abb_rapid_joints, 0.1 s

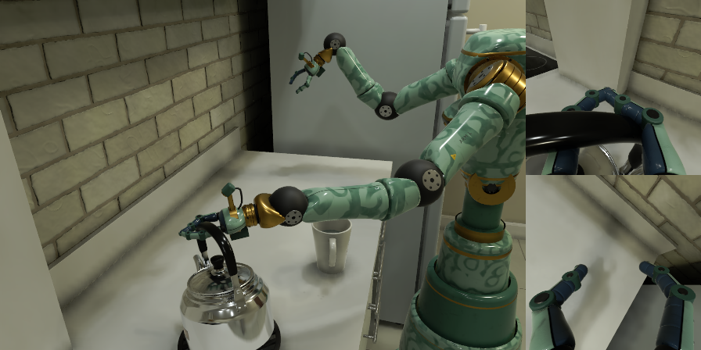R joints 57 11 -3 91 24 -100 55, 555 -167 299, 68 21 -71, 58 -74 34, 44, tips 0 -28 96, 0 27 96. L joints 42 46 5 46 -140 12 -97, 526 604 224, 85 52 -10, 52 -85 5, 0, tips 0 -3 93, 0 -5 97. Torso joints 423. Camera 199 1107 565, 32 -86 -39, -94 -33 -5
T_ROB_R: MoveAbsJ [57.5,10.8,-3.5,91.0,23.8,-99.6,55.0], vmax, fine, tool0;
T_ROB_R: g_MoveTo 43.9;
T_ROB_R: Set_thumb [0.0,-27.8,96.1];
T_ROB_R: Set_index [0.0,27.1,96.4];
T_ROB_L: MoveAbsJ [42.4,45.9,5.2,45.8,-140.2,12.1,-96.8], vmax, fine, tool0;
T_ROB_L: g_MoveTo 0.0;
T_ROB_L: Set_thumb [0.0,-2.8,93.0];
T_ROB_L: Set_index [0.0,-5.2,96.9];
Set_torso [422.7];

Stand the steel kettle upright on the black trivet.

T_ROB_R: MoveAbsJ [57.5,10.8,-3.4,91.0,23.9,-99.6,55.0], vmax, fine, tool0;
T_ROB_R: g_MoveTo 44.3;
T_ROB_R: Set_thumb [0.0,-27.9,96.1];
T_ROB_R: Set_index [0.0,27.3,96.5];
T_ROB_L: MoveAbsJ [42.8,45.9,5.4,45.9,-141.1,13.4,-96.8], vmax, fine, tool0;
T_ROB_L: Set_thumb [0.0,-23.7,75.0];
T_ROB_L: Set_index [0.0,30.3,59.6];
